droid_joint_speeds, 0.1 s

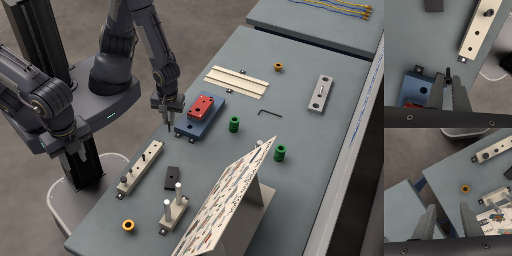R joints -16 19 -5 89 -18 77 17, 459 -197 349, 0 0 -100, 2 100 0, 35. L joints -37 33 -41 127 3 27 124, 348 196 138, 0 0 -100, -81 -59 1, 12. Torso joints 584. Base. Camera 1139 -385 1165, -51 44 -74, 66 75 0

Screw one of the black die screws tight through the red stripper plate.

[0.00, 0.00, 0.00, 0.00, 0.00, 0.00, 0.00, 0.68, 0.35, -0.16, -0.53, -0.04, 0.28, 0.11, 0.35, 1.00, 0.000, 0.000, 0.000, 0.00]
